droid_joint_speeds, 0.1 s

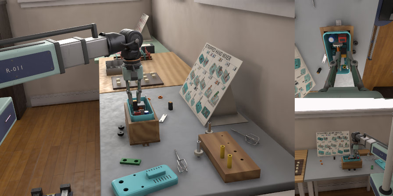R joints -26 93 64 59 0 -93 115, 575 256 155, 0 0 -100, -100 -1 0, 17. Torso joints 686. Base. Camera 493 -791 562, 12 93 -36, 99 -14 -5

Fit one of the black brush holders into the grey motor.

[0.00, -0.02, 0.001, 0.001, 0.00, 0.01, 0.00, 0.90, 0.000, 0.000, 0.000, 0.00]
